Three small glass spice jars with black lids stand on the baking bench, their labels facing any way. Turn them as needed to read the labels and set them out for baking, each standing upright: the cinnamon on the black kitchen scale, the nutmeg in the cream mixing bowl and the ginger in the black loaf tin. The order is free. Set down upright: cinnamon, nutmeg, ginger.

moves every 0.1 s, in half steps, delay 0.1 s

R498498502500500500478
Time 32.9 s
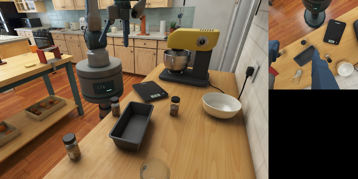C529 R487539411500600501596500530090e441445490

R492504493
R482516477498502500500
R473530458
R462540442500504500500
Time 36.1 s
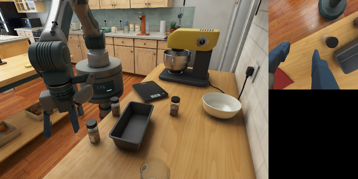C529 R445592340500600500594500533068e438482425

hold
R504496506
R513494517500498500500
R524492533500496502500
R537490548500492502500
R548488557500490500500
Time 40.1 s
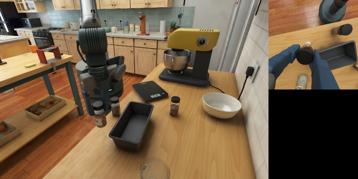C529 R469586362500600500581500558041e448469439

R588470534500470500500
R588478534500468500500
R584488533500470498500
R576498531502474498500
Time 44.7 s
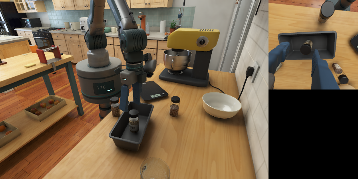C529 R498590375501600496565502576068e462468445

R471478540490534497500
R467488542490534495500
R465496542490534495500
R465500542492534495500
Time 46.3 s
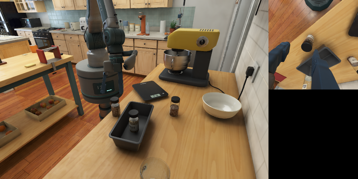C529 R478591398504597474599500515068e451452467

R502540498
R500554494
R497554492500502500500
R494544494
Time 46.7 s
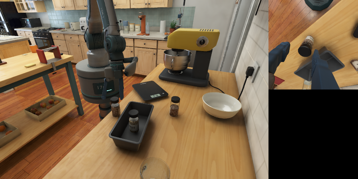C529 R479600397504597475599500515068e454456461

R492532497500502500460
R494516498498502500460
R496504500498500500460
R498498502500500500460
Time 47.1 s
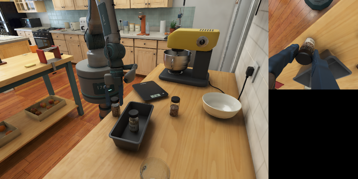C529 R478607396503597474599500513042e456460454

R498498500500500498490
R498498500500500500490
R500498502500500500490
R500498502
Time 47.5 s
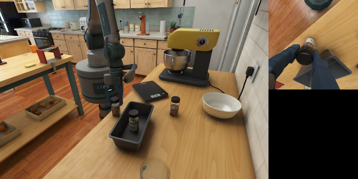C529 R477607396503597475599500513042e456460454

hold
hold
R498474502
R498448502500498500500
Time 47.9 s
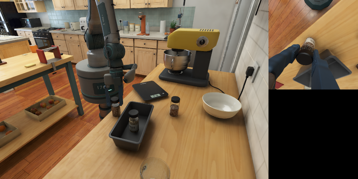C529 R477606396504597475599500514042e456460454

R502420504500494500500
R506404504500488500500
R520396505500484500500
R538400504500480500500
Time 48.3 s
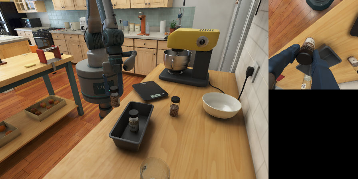C529 R479589396505597475598500520042e450453466

R564416502500476500500
R586436500500470500500
R600460502500468500500
R608482503500468500500
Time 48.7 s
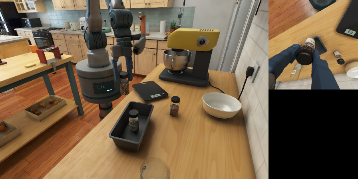C529 R494573397509597476592501538042e449449476

R610498503500468498500
R610504503500468498500
R610506503500470498500
R610506503500470498500
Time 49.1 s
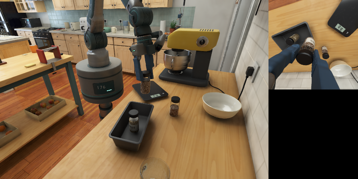C529 R518573397514597479581501559042e458453472

R610508503500472498500
R608508503500472498500
R608508503500474498500
R610506503500474498500
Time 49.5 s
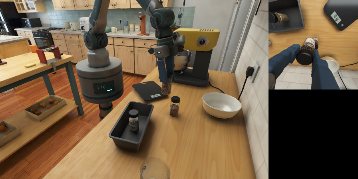C529 R542575398518597483567500574042e470459466

R610506503498474498500
R608508503498476498500
R608508503500478498500
R608506503500478498500
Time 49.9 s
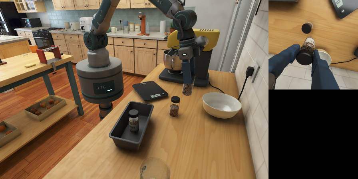C529 R566577399521597487552500585042e484469462

R608508501500478498500
R606508501498478498500
R602510503498480498500
R594510504500482498500
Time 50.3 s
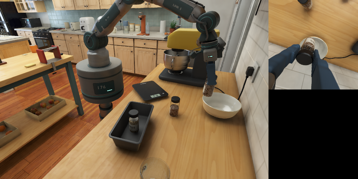C529 R590579399523597491537500593042e498483458

R576512501500486496500
R552512501500490496500
R524506502
R506502502
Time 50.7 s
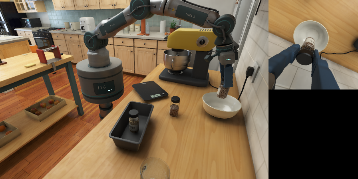C529 R605583399525597493528499596042e509500455

hold
R496498500498500500500
hold
hold
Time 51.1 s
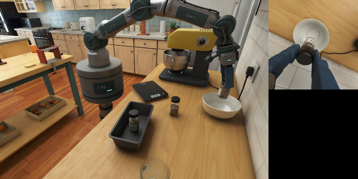C529 R606583399525597493528500596042e510501455

R496516502
R496536500
R498554500
R498556500
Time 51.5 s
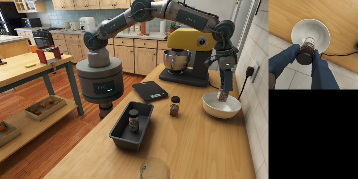C529 R606589399525597493528500596042e511503454

R496556502
R496550502
R496540502
R496532500
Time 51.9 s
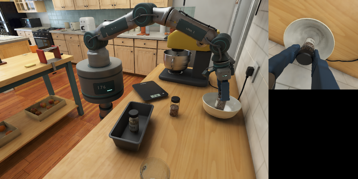C529 R606602399525597493528500596042e512508453

R496522500
R496514502
R496506502
hold
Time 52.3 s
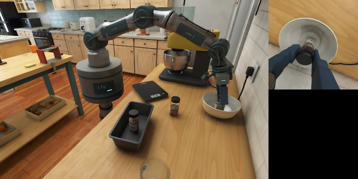C529 R606606399525596492528500596042e513510453

hold
R496508502500500500517
hold
hold
